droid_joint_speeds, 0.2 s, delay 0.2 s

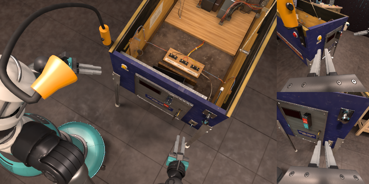R joints -26 29 53 100 85 -67 122, 317 -472 725, 83 20 -53, 25 -97 2, 13. L joints 4 29 -22 131 -131 55 -3, 383 -8 797, 53 -75 -40, -75 -63 20, 12. Torso joints 93. Camera 116 -370 1695, 29 16 -94, 51 -86 1

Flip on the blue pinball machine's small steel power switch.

[0.36, -0.35, -0.24, -0.54, -0.31, 0.62, -0.27, 1.00, 0.21, -0.41, -0.35, -0.36, -0.59, 0.02, -0.07, 1.00, 0.000]
